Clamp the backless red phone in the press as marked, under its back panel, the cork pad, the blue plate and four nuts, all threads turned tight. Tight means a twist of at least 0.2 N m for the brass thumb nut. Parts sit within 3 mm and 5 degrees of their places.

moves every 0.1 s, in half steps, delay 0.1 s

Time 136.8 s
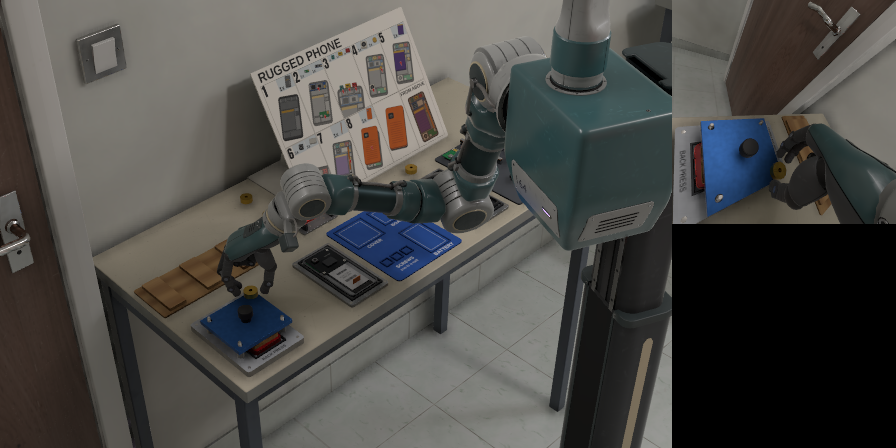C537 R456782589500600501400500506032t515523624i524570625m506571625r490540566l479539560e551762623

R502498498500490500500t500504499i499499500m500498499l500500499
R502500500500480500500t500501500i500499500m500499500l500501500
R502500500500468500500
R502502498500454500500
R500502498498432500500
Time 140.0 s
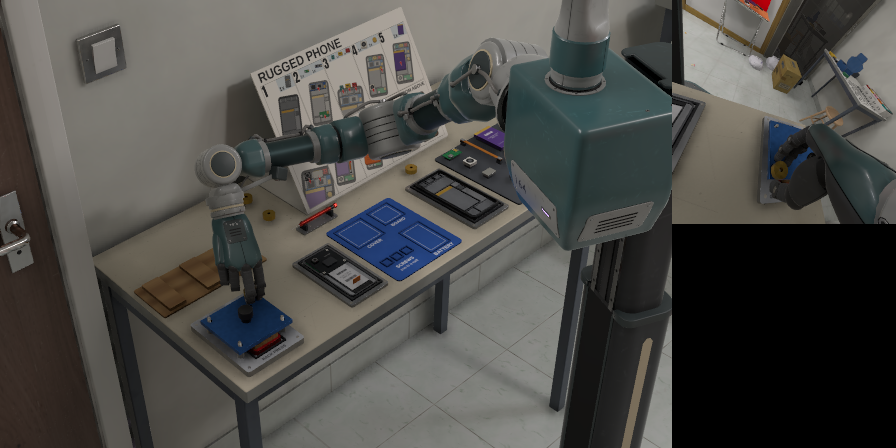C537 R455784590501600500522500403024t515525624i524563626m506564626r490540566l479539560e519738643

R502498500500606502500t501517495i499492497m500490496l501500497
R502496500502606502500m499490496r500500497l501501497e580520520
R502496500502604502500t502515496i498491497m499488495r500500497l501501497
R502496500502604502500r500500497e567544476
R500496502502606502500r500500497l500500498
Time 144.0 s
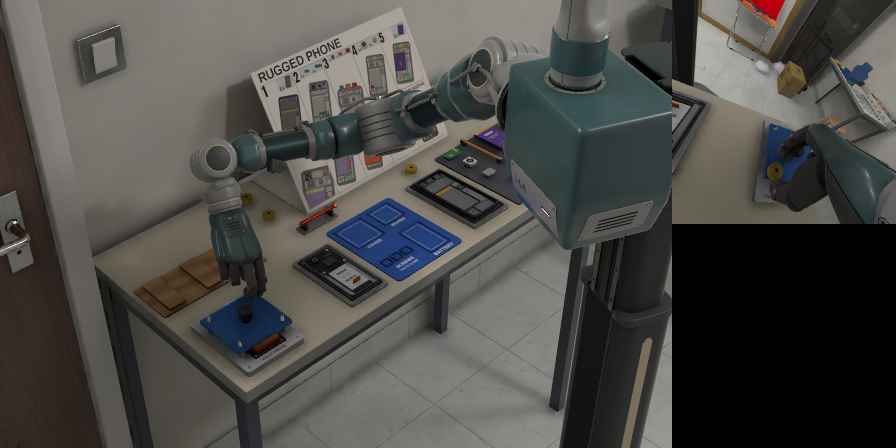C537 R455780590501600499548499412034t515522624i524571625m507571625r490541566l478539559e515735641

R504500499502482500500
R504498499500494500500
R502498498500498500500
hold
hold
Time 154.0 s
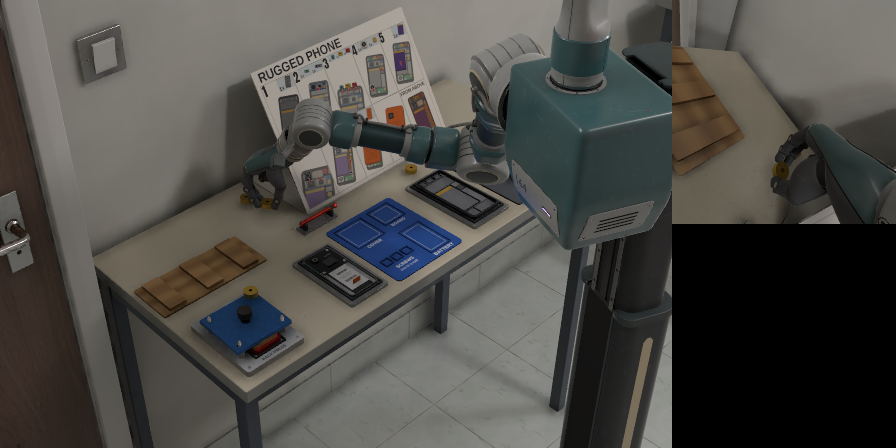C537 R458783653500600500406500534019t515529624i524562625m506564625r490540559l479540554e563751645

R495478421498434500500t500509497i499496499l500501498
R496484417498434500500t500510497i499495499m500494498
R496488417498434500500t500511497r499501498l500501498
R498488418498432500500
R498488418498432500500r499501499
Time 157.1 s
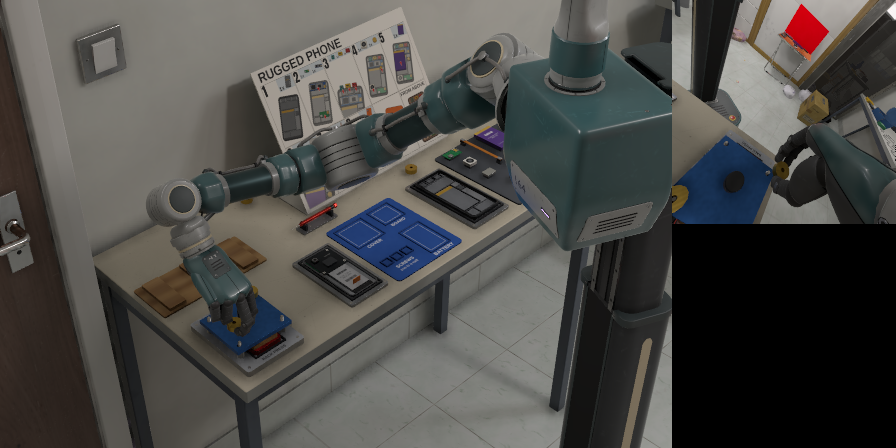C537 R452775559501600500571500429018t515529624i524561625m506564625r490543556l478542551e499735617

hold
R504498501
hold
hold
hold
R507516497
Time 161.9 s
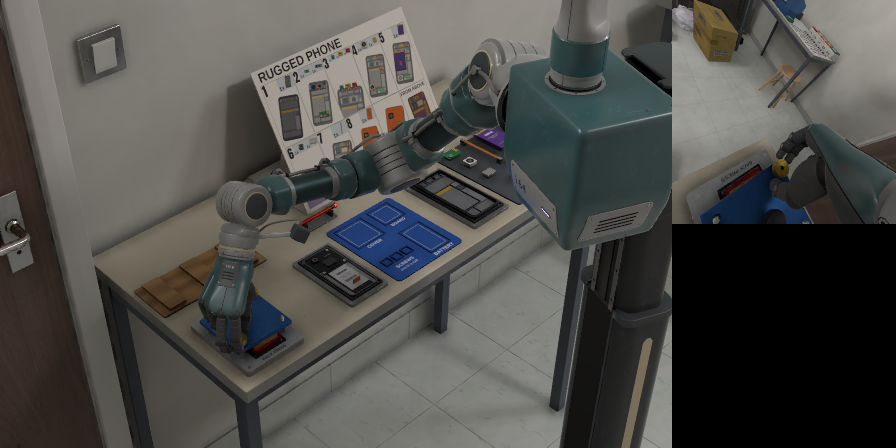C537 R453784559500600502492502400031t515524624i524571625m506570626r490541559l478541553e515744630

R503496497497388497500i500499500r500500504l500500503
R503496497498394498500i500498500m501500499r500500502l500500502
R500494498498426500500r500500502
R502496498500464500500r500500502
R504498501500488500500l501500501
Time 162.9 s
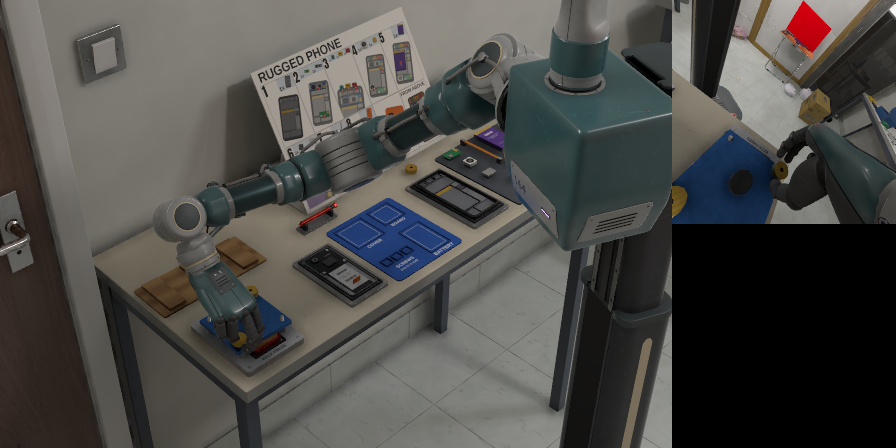C537 R453783559500600500571500429031t515524624i524570625m507571625r490540566l479539559e501737618

R510500490
R518502484
R523502489
R525500497
R527500498t501506500
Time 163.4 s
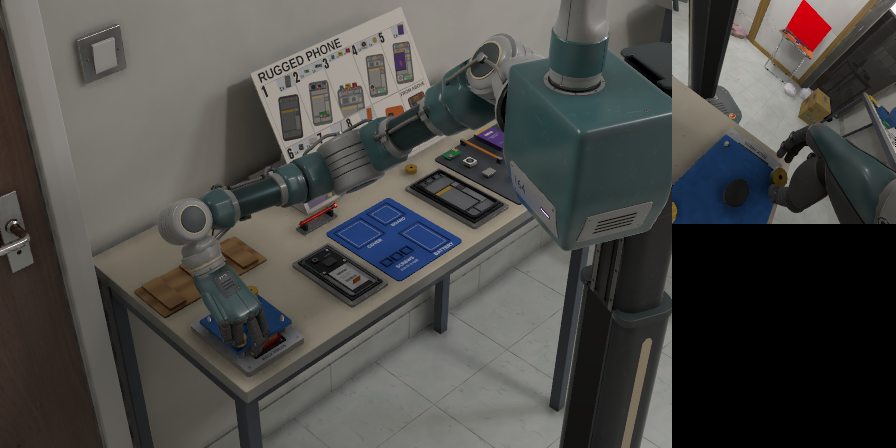C537 R456783557499600500570500429038t514517625i524570625m507571625r490540566l478539560e502738618

R528500492t501509499
R523500480t501511499
R516500475t500513499
R507500471t497514498
R496498472t494511498
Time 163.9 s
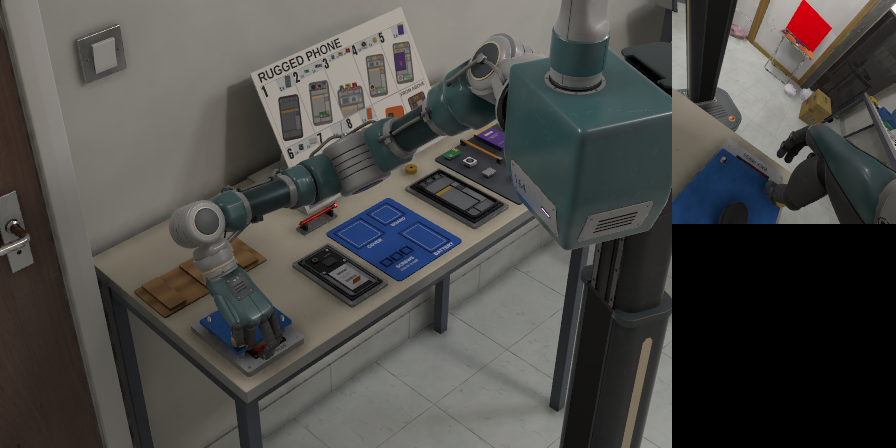C537 R461784555500600500570500429032t522523625i524570625m507571625r490540566l478539560e504740619

R485498476t491508498
R479498485t491502500
R480500498t494498501
R484498507t499494501
R486498515t501492501
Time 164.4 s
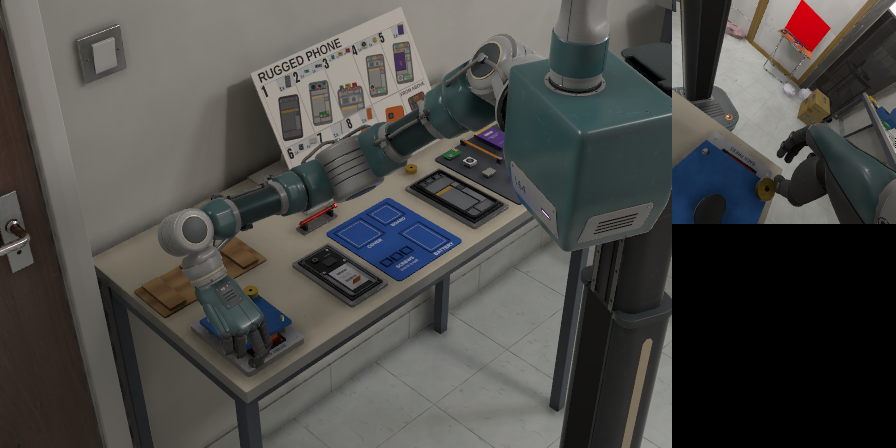C537 R456784551500600500571500429024t511531623i524570625m507571625r490540566l478539560e501739614

R491498521t503491501
R501500525t504489502
R509500525t506490502
R520502521t509493502
R526500512t511499501
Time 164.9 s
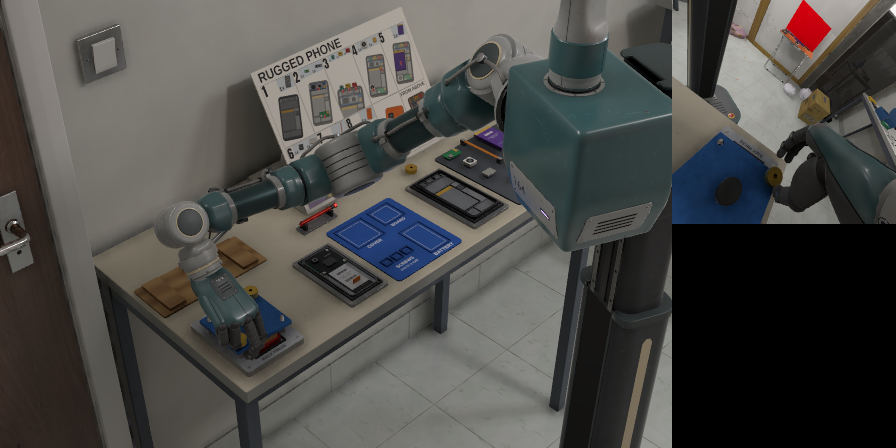C537 R455783556499600500571500429037t510518624i524570625m507571625r490540566l478539560e501738616

R529500500t509503500
R526500492t505506499
R518498484t501507499
R511498478t498507499
R503500476t496507499
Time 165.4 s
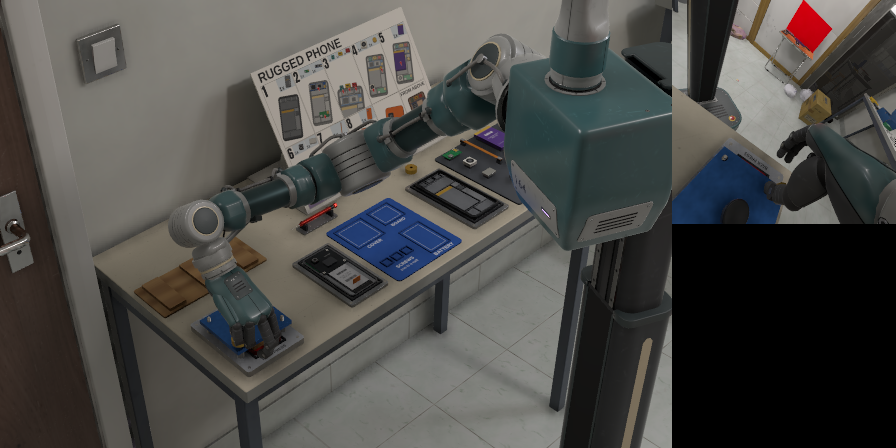C537 R460784556500600500571500429037t522519625i524570625m507571625r490540566l478539560e504740620

R497500475
R486498479t493505500
R479498485t491501500
R476500497t489497501
R478502507t489493501
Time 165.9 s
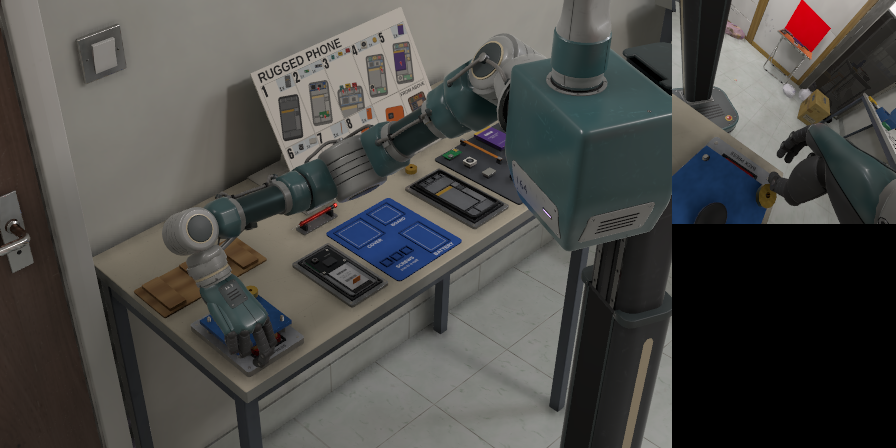C537 R458783551500600500571500429023t520532623i524570625m507571625r490540566l478539560e502740615

R482502516t491490501
R489502522t495488502
R500500527t499488502
R509498525t503492501
R518498518t506496501
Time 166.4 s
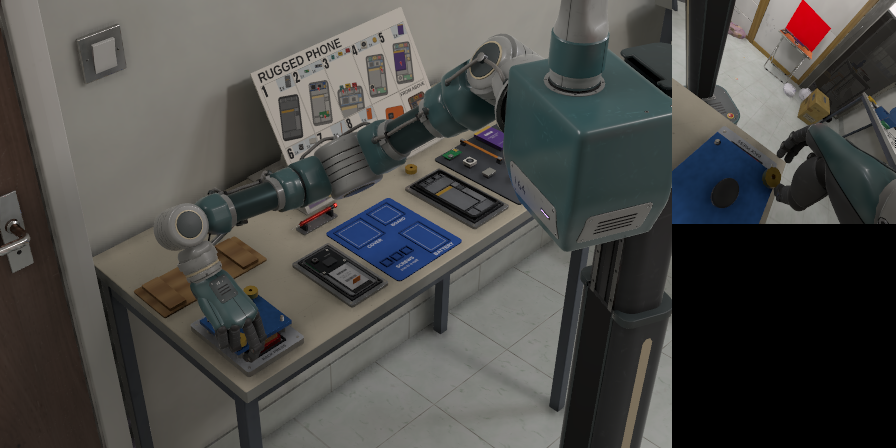C537 R454784555500600500571500429035t507520624i524570625m507571625r490540566l478539560e501738615

R525498510t508499501
R525500499t508503500
R524500493t508507500
R520500484t506511499
R515500477t503513499
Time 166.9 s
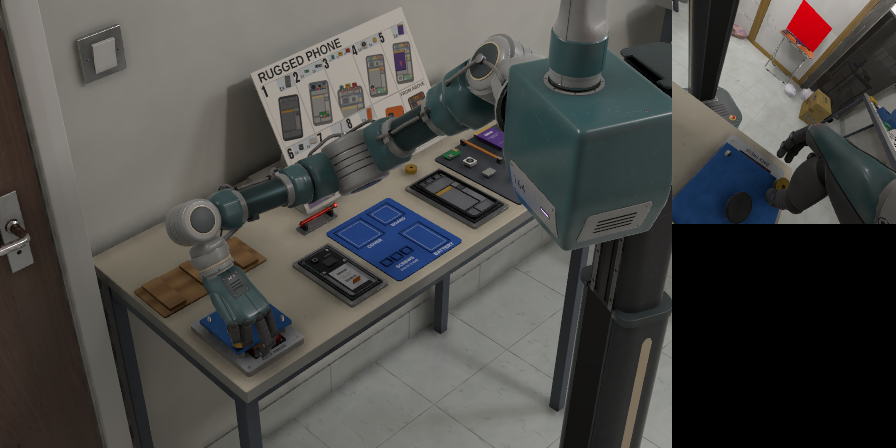C537 R459784557500600500571500429043t516513625i524570625m507571625r490540566l478539560e504739620

R506498473t500514499
R496498472t496514498
R487498477
R482498482t492507499
R477500495t490500500
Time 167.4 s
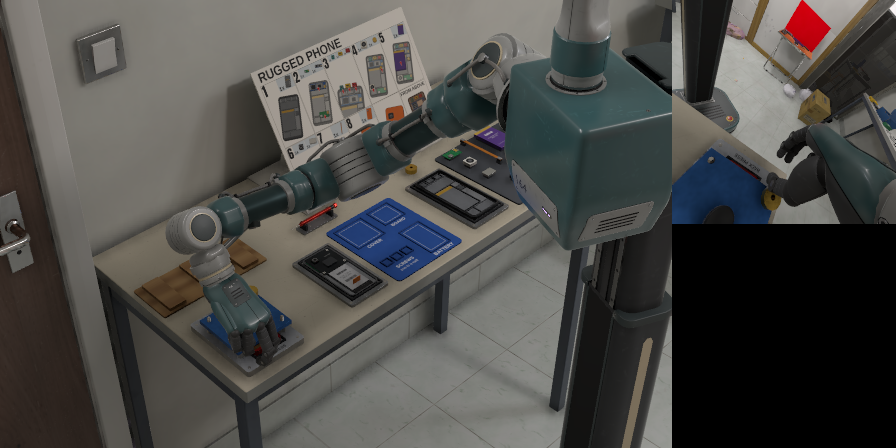C537 R459784552500600500570500429024t522531623i524570625m507571625r490540566l479539560e503740616

R478500505t490496501
R482500515t491492501
R489500520t494489502
R499502524t498487502
R506502526t502486503
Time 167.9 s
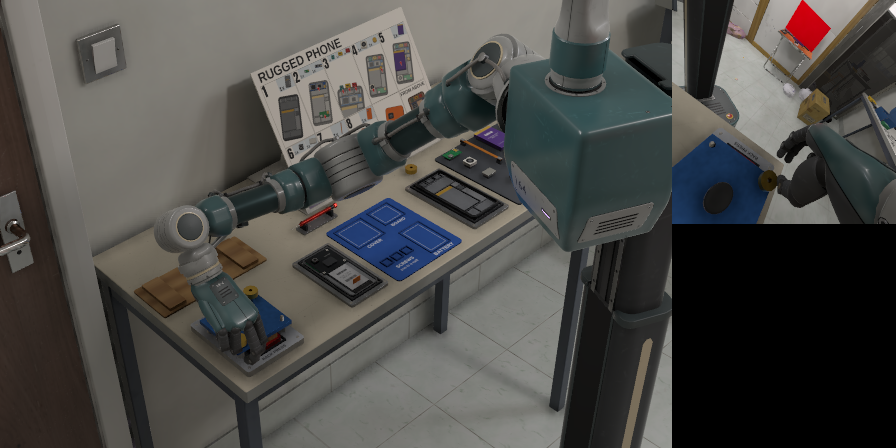C537 R454783553500600499571500429024t508532622i524570625m507571625r490540566l478539560e501738614

R516502522t505488502
R524500513t509493502
R528500502t511499501
R526500494t511504501
R520498484t509509500
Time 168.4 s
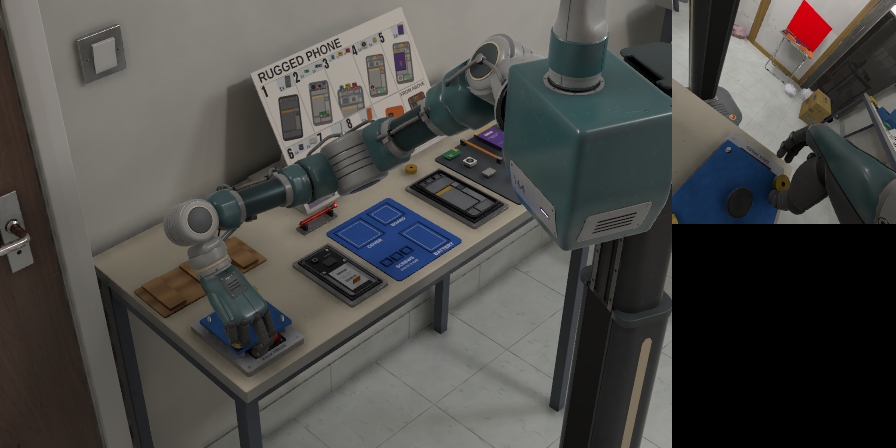C537 R458784557499600500571500429043t512512625i524570625m507571625r490540566l479539560e503739619

R513498476t505512499
R506498473t501512499
R496498472t497512499
R486500479t495509499
R481500484
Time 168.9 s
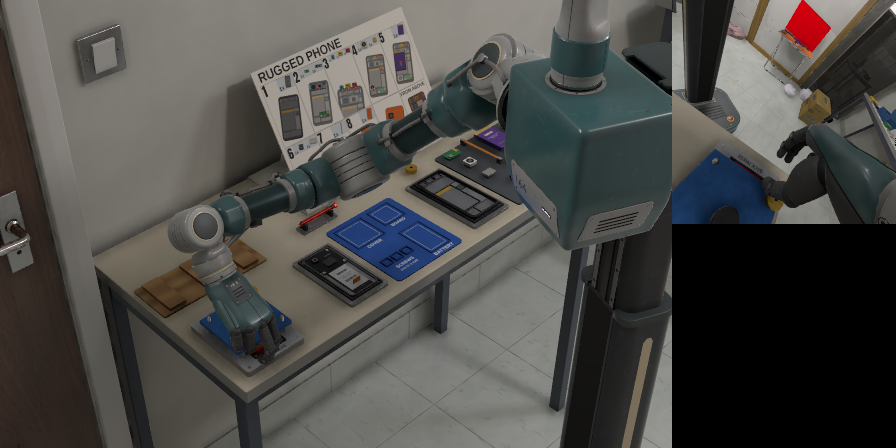C537 R460784552500600500570500429027t526528624i524570625m507571625r490540566l479539560e503740616

R477500495t491500500
R476500505t489495500
R480500516t488491501
R487500522t491488502
R498500526t495485502
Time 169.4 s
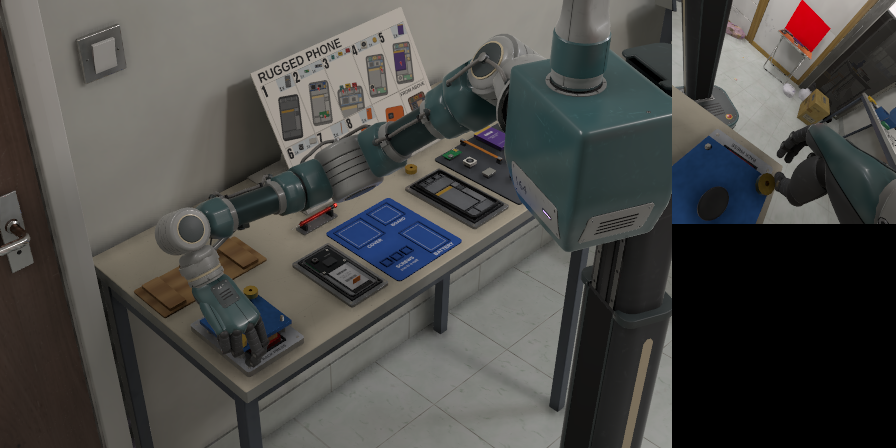C537 R455784552500600499571500429021t511534622i524570625m507571625r490540566l478539560e501739614

R506500526t500485502
R518502522t504488502
R524500513t508493502
R526500502t510499502
R526500494t511504501
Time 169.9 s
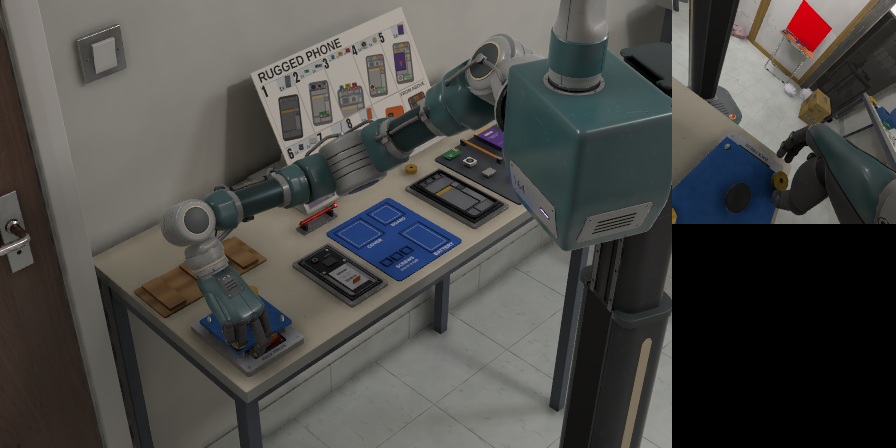C537 R458784557499600500571500429043t509512625i524570625m507571625r490540566l479539560e503739619

R522498484t509509500
R515498477t506513499
R506500473t502514499
R496498472t498515499
R487498475t496515499
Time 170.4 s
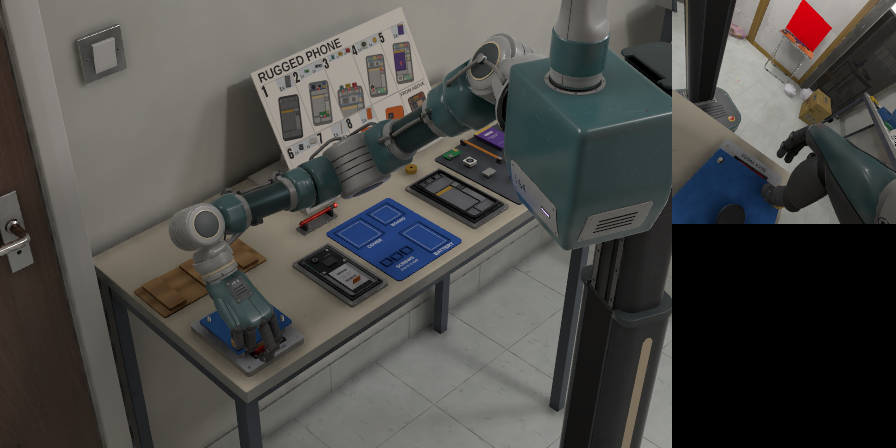C537 R460784554500600500570500429041t525514625i524570625m507571625r490540566l479539560e504740618

R482498478t490516498
R478498487t487513498
R477498495t481511498
R477498501t477508499
R481498504t475503499
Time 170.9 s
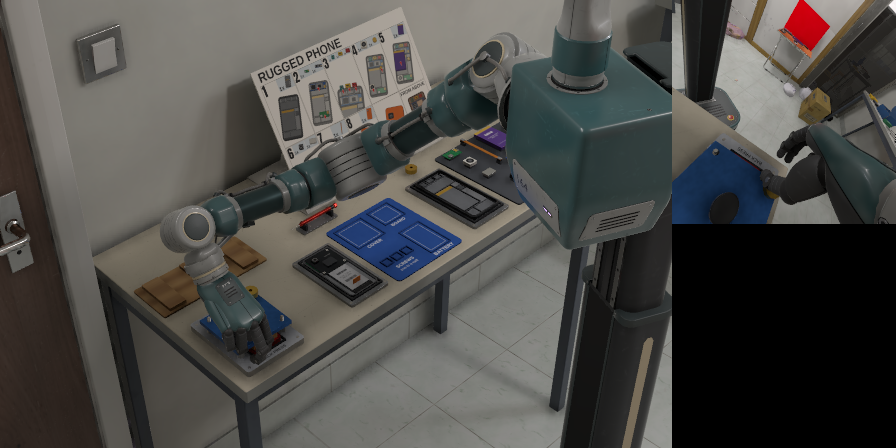C537 R457784554501600501570500428025t534530622i524570625m507571625r490540566l479539560e502739615

Rt472499500
R487496493t470494500
Rt468491501
Rt466489500
Rt469485501
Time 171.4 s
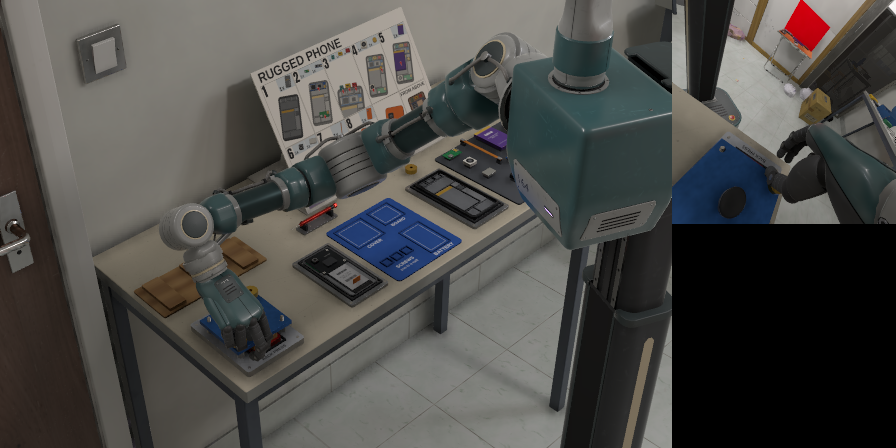C537 R457784556501600501570500428020t530535622i524570625m507571625r490540566l479539560e502739616

Rt467484500
Rt466482499
Rt465480499
R481498492t464479499
R488498497t465486497
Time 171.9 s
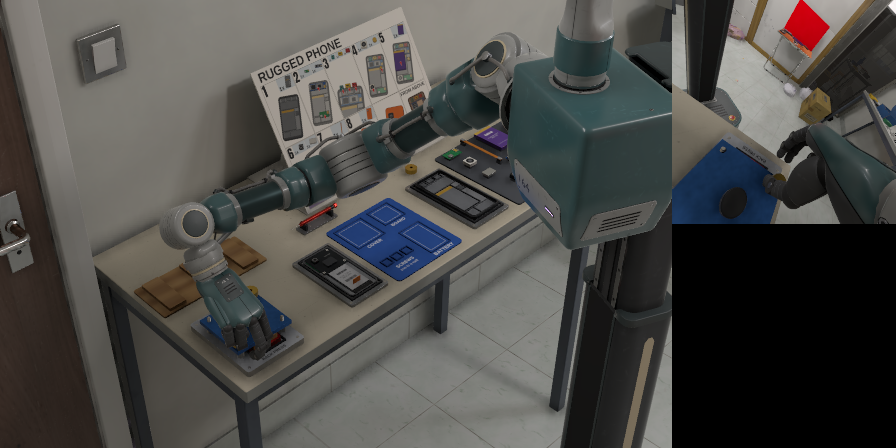C537 R456784556500600501569500428041t519515625i524570625m507571625r490540566l479539560e502739616

R508500508t492502499
R521496515t515509502
R526496512t519511503
R525498499t516509502
R525498497t513511501
